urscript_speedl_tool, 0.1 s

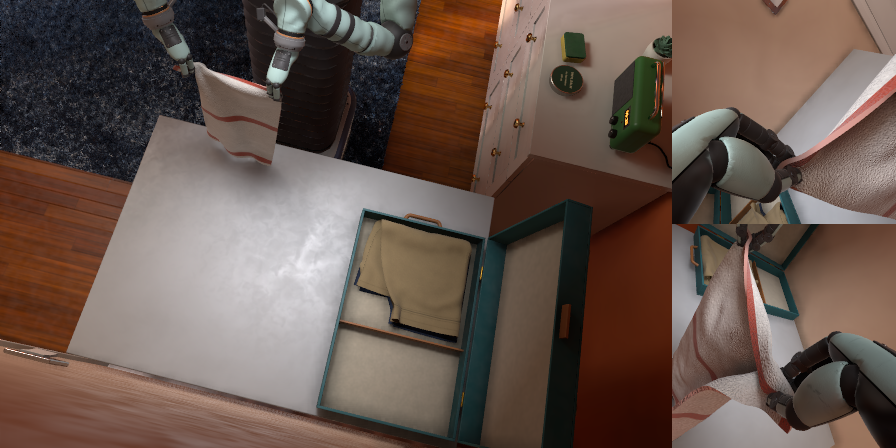R -270 1077 724, 0 100 0, 49 0 -87, 0, tips 13 37 102, 18 49 105, 3 45 104. L -62 1079 668, -2 100 -9, 26 9 96, 0, tips 13 -38 103, 18 -47 106, 3 -43 104. Base. Camera 1495, 6 95 31, 100 -7 0

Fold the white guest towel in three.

speedl(in_tool([0.000, 0.000, 0.000, 0.00, 0.00, 0.00]), a=5) # right
rq_move(255) # right
set_thumb([0.000, 0.000, 0.000]) # right
set_index([-0.004, -0.010, 0.001]) # right
set_middle([0.000, 0.000, 0.000]) # right
speedl(in_tool([0.000, 0.000, 0.000, 0.00, 0.00, 0.00]), a=5) # left
rq_move(255) # left
set_thumb([0.000, 0.000, 0.000]) # left
set_index([0.000, 0.000, 0.000]) # left
set_middle([0.000, 0.000, 0.000]) # left
set_base([0.000, 0.000, 0.00])
